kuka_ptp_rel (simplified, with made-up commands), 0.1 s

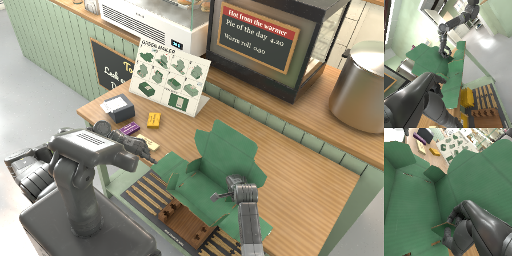R joints 42 27 -42 94 44 -64 -8, 544 -89 849, 16 -1 -99, 67 73 10, 0, tips 16 34 107, 20 48 106, 7 45 62, -10 43 56, -22 42 51. L joints 9 59 -12 102 108 -55 -71, 425 283 863, 26 -29 -92, -32 88 -36, 71, tips 15 12 123, 15 -105 124, 7 -44 75, -10 -40 66, -21 -39 59. Torso joints 297. Base. Camera -140 -371 1896, 58 42 -70, 62 -78 5

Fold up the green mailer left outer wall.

R: GRIP(0.2)
L: PTP_REL {A1 -2.85, A2 -3.29, A3 3.12, A4 -4.17, A5 3.20, A6 -0.63, A7 -7.48}
